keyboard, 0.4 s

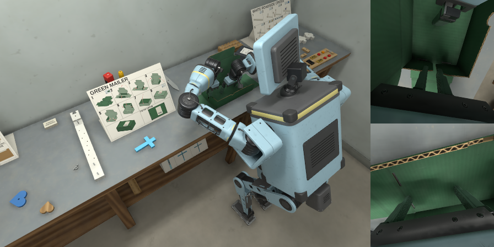R 283 1036 1123, -12 98 18, -83 0 -57, 106. L 146 980 1022, -1 100 2, 48 2 -87, 22. Base. Camera 1053, 0 78 62, 100 0 0

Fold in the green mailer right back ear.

R> d56 r28 w43 k7 j11 x43 L> d1 s1 z4
